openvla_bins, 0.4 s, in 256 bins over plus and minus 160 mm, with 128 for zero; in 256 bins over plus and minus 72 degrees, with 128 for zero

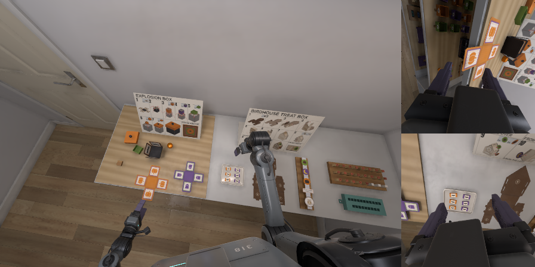R 247 101 805, 0 36 93, 98 -19 7, 94. L -334 423 841, 11 -45 89, 10 -88 -46, 65. Base. Camera 988, 0 -36 -93

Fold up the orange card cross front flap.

128 128 128 128 128 128 255 130 122 159 146 131 127 60 128 128 128
